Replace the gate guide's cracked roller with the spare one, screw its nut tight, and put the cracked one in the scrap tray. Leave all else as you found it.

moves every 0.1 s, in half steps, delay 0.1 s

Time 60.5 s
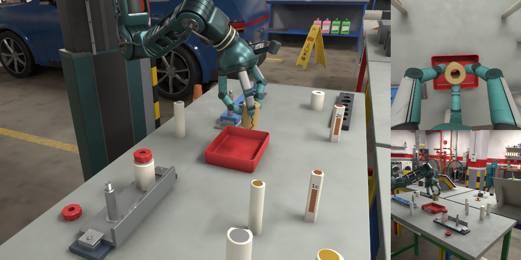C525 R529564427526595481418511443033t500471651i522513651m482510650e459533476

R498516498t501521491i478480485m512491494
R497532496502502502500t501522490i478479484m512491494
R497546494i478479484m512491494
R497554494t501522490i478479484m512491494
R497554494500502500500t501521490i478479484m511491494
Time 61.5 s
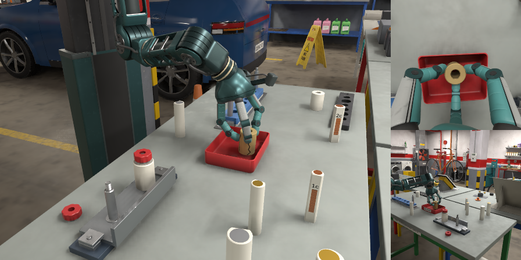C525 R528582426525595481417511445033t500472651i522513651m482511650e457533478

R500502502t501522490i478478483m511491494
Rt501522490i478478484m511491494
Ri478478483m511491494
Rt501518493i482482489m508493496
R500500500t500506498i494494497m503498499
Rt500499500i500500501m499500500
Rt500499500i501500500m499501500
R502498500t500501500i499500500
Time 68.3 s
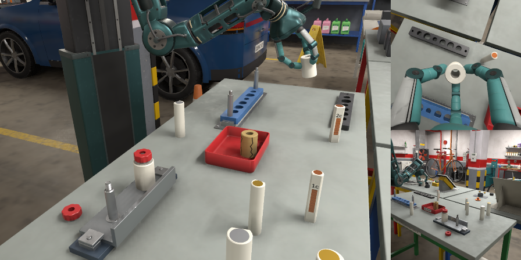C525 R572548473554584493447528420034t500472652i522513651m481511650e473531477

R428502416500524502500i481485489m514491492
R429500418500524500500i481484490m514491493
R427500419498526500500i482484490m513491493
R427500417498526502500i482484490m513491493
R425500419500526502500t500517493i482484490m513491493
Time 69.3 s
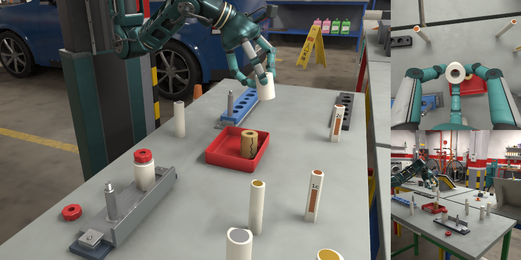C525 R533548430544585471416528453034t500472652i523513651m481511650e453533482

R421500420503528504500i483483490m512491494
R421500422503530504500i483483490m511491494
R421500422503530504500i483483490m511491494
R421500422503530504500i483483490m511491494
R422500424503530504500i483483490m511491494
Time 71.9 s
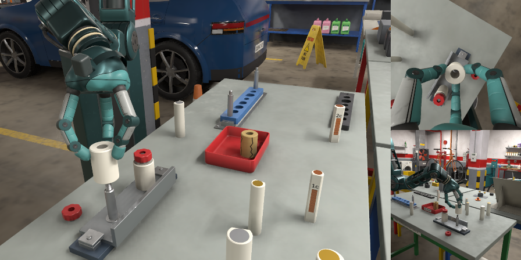C525 R462556364503592461410520540034t500472652i522513651m481511651e451529455

R498506502502502500500t501518492i483480488m508491495
R499512504504502499500t501517493i484480490m508492496
R499518504t501517493i484480489m508492496
R499522504t501518492i483480488m508491495
R498522502t501518492i483480488m508491495
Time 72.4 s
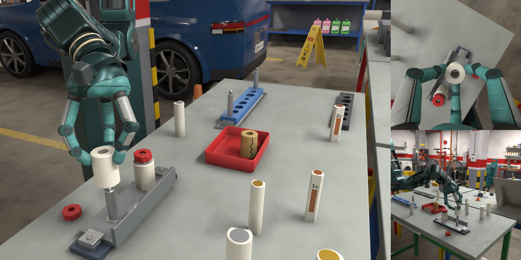C525 R461560365503593463411519541034t500472652i522513651m481511651e451530456

R500522502i483480489m508491496
R500520502t501518492i483480488m508491495
R500518500t501519492i483479488m508491495
Rt501518492i483479488m508491495
Rt501518493i483479488m508491496
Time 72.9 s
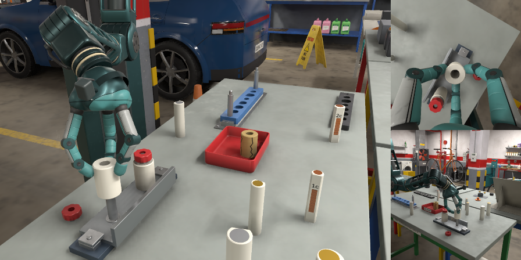C525 R461565365503593463411519541034t500472652i522513651m481511650e451530458

Rt501518493i483479488m508491496
Rt501518493i482479488m508491496
R500502500t501518493i483480489m507491496
R500508500t501517493i484481490m507491496
R500518500t501517493i485481490m507491496
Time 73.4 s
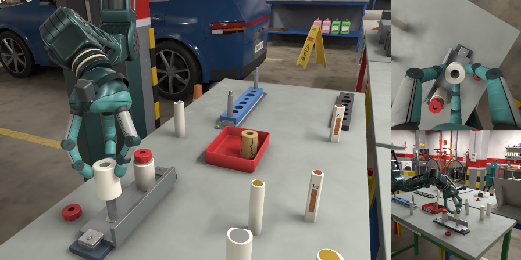C525 R461565365503593463411519541034t500472652i522513651m481511651e451530458

R500530500t501517493i485481490m506491496
R500538502t501517493i484481489m506491496
R500540502t501517493i484481489m506491496
R500538502t501517493i484481489m506491496
R500530502t501518492i484481489m506491496
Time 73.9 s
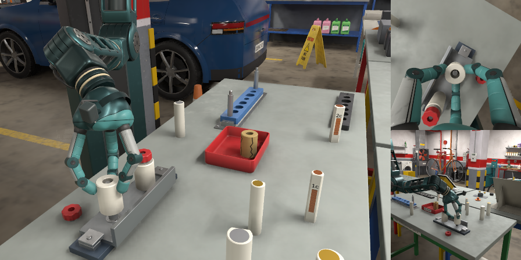C525 R462575365503593463411519541034t500472652i522513651m481511651e451530459

R498522502t501518492i483481489m506491496
R498512502t501518493i483481489m506491497
Rt501517493i483481489m506491497
Rt501517493i483481489m505491497
Rt501517493i483481489m505491497
Rt501513495i487486492m504494497
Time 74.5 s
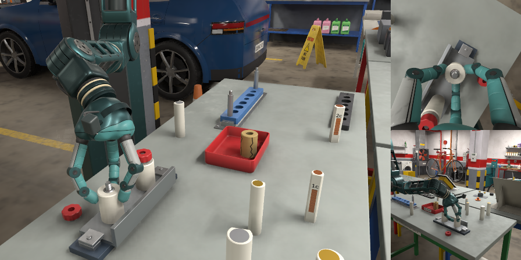C525 R461577365503593462411519541035t500471652i523513651m480511650e451530459

R500502502t500505498i496495498m501498499
Rt500499500i501500500m499500500
R500500502t500499500
R500498502t500499500i501501500m498501500
R500490502t500498500i501501500m498501500
R498478502t500495500i505503500m493504501
R499456504t500493500i507504500m490506501
R497438507t500499500i502501500m495503501
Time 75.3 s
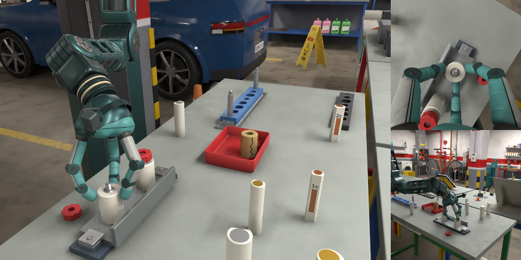C525 R461574366503593463411519541046t500466652i527516651m476514651e451530460

R494426509504508499500t500502500i500500501m498501501
R487424509508516498500m500500501
R483444505511526496500
R476468505513532495500
R474486505513536493500
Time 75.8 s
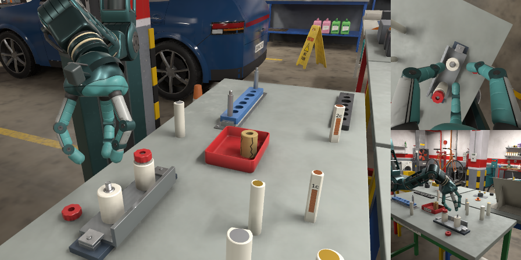C525 R458558368500595468418518554050t500467652i529517652m472516652e451530457

R472494503513536493500
R474498503513536495500
R474500503513536495500
R474500503513536495500
R472502501513536495500
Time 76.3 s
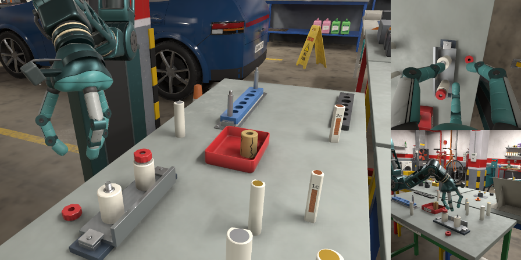C525 R451556369497598480441514579050t500467652i529517652m472516652e450529454

R474502501513536495500
R474506503513536493500
R474514503513536493500
R474524503513536495500
R476546503513532495500
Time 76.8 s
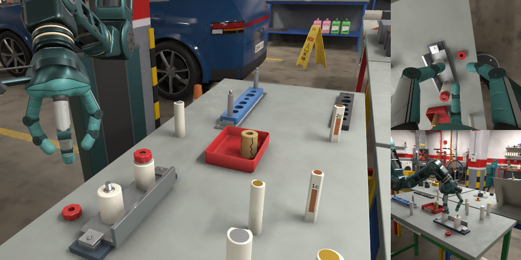C525 R444559370498600494471505595050t500467652i529516652m472516652e449527451

R480568502509526496500
R488576502506514499500
R496568501
R500550502
R502530502
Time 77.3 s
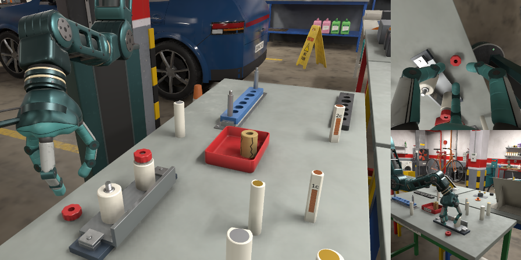C525 R441575371500600501486499599050t500467652i529516652m472516652e449528452

R502514500
R500506500
hold
R500500500
hold
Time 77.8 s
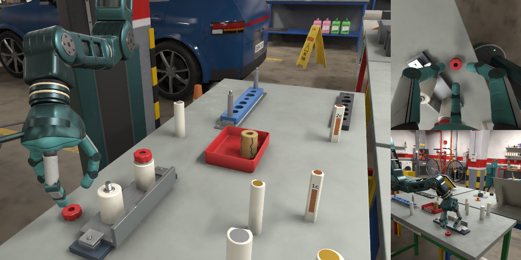C525 R441578371500600500485500599050t500467652i529516652m472516652e449528453

hold
R500506500i498499500m502499500
R500516500t500506499i492495498m508495498
R498532500t500501500i498499499m502499499
R498542500i501501500m498501500
R500542500t500498501m496502501
R500536500t500502501i499499501m501499501
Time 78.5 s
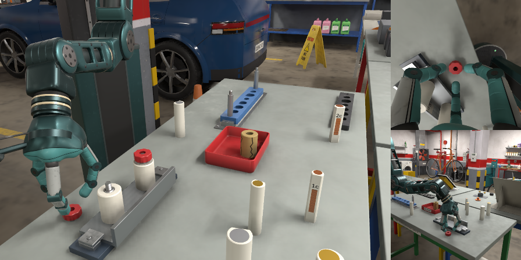C525 R441585371500600501485499599045t500468652i526515652m474515652e449528453

R500528500t500508500m505497500
R500518500t500505500i496498500m504498500
R500508500t500505500i496498500m504498500
Rt500504500i496498500m504498500
Ri496498500
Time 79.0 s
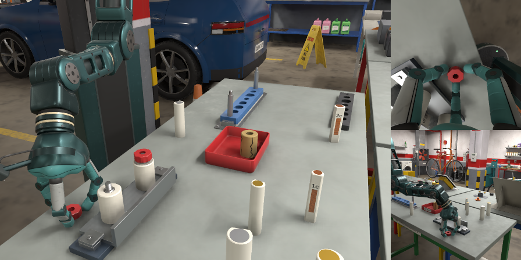C525 R441591371500600500485500599034t500475653i522513652m478513652e449528453

Rt500507497i492495496m508495496
Rt500512494i485491492m515491492
R500492500t500513494i485491492m516491492
R500478500t500511495i486492493m514492493
R500458500t500512495i485491493m515491493
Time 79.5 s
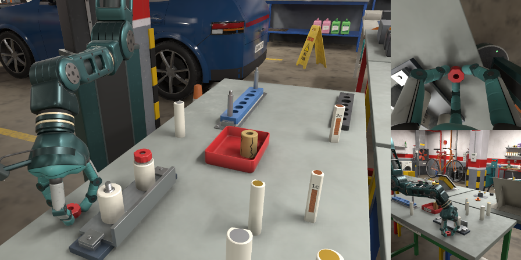C525 R441590371500600500485500599028t500478651i520511651m481511651e449528453

R500438502
R502416500i485491492
R502402500500498500500
R506406497500488500500t500514494i483490491m517490491
R511420496502476500500t500515493i481489489m519489489
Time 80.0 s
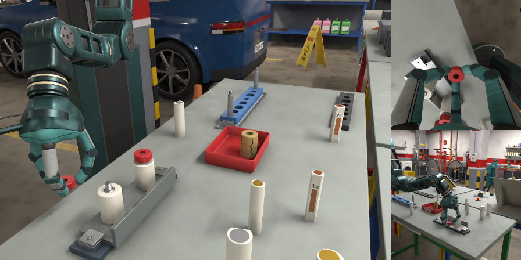C525 R441570371500600499484500599028t500478652i520511651m481511651e449528451

R517444493502466500500t500517492i479488488m521487488
R519468492500462500500
R519486494500462498500t500514494i482489491m518489491
R519492494502462498500t500511495i486492493m514492493
R519496494502462500500
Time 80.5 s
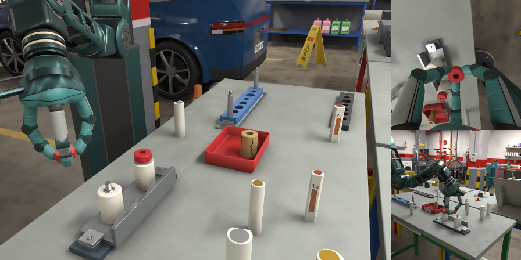C525 R445559369500600500454500589028t500478652i519511651m481511651e448525445

R519498492500462500500
R519500492500462500500
R519500492500462498500
R519500494500462498500
R519500494500462500500
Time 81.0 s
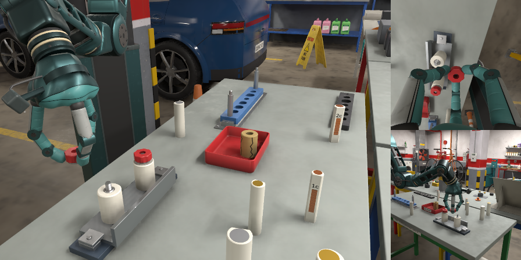C525 R450559367500600500426500568028t500478652i520511651m481511651e447523441

R519498494500462500500
R519500494500462500500
R519500492500462500500
R519500494500462500500
R519498492500462498500
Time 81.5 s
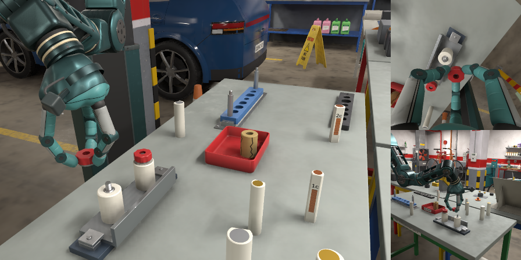C525 R455559366500600500408500538028t500478652i520511651m481511651e448519435

R519500494500460500500
R519500492500462500500
R517502495502462500500
R515506495502462500500
R513514495500462500500
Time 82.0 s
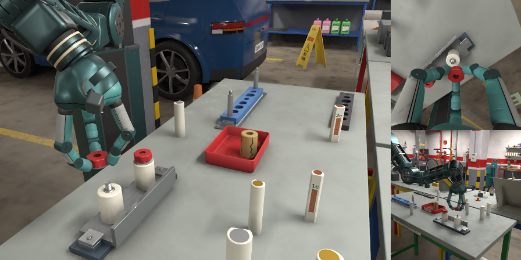C525 R460559364500600500400500503028t500478652i520511651m481511651e449515428

R508520498500464500500
R504522499500468500500
R502520500500478500500
R502512500500488500500
R500506500500494500500
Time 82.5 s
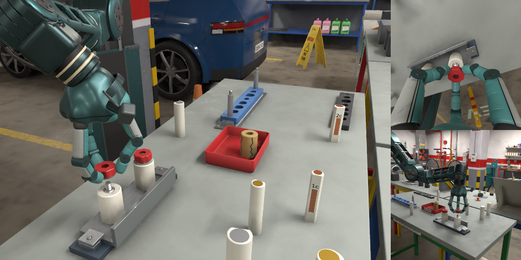C525 R462564363500600500403500477028t500478652i520511651m481511651e450512425

hold
hold
hold
R500506500
R500512502
R500516502
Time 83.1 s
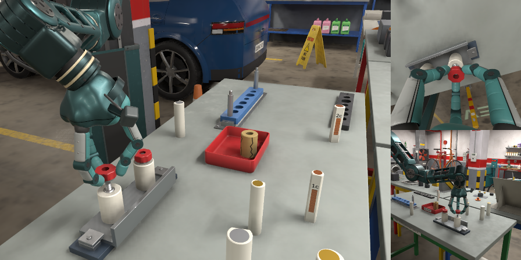C525 R462566364500600500403500475028t500478652i520511651m481511651e450512425

R502516500
R502514500
R500510500498504500500
R500506500498534500500
R500502498500568500500
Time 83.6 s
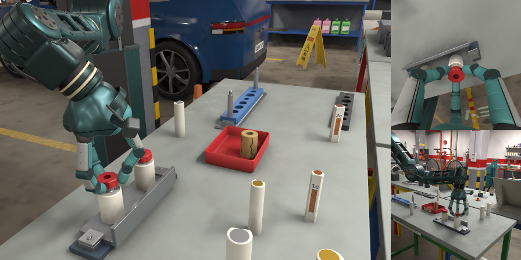C525 R462569364500600500402500478028t500478651i520511651m481511651e450513427

R498502498500590500500t500513494i483490491m517490491
R498502498500600500500t500516493i481488489m519488489
R500502498500604500500t500514494i483490491m517490491
R498502500498604500500t500516493i481488490m519488490
R498500500498602500500t500517492i479487488m521487488
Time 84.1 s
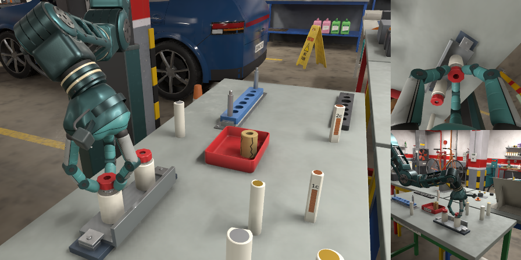C525 R462569364500600501419500559028t500478651i519511651m481511651e452523440

R498500500500598500500i479487488m521487488
R498500498500578500500i480487488m521487488
R498500500498552500500i480488489m521487488
R498500500500526502500t500514494i483489491m518489491
R498500500500508502500t500515493i481488490m519488489
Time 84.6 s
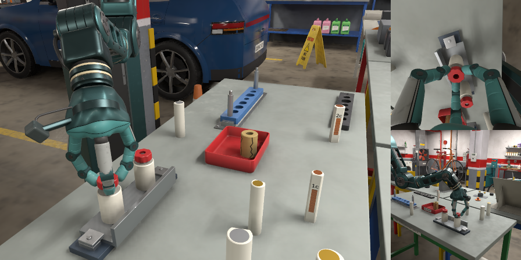C525 R462569364500600499474501597027t500478652i519511651m481511651e455525445

Rt500516492i480488489m520488488
Ri481488489m520488489
Rt500512494i485491492m515491492
Rt500504499i495497498m505497498
R498498500t500499500i501500500m499500500
Rt500499500
